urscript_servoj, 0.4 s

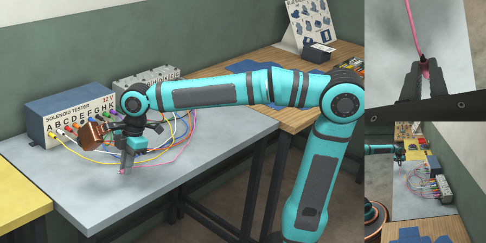R joints -21 -9 113 8 69 -49, 540 211 61, 6 16 -98, -92 38 1, 12. Camera -126 1131 865, 41 -77 -49, -86 -50 6
servoj([-0.3597, -0.1552, 1.9760, 0.1416, 1.2082, -0.8616])
rq_move(226)

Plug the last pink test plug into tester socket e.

servoj([-0.2929, -0.0864, 1.8662, 0.0906, 1.2082, -0.5462])
rq_move(254)
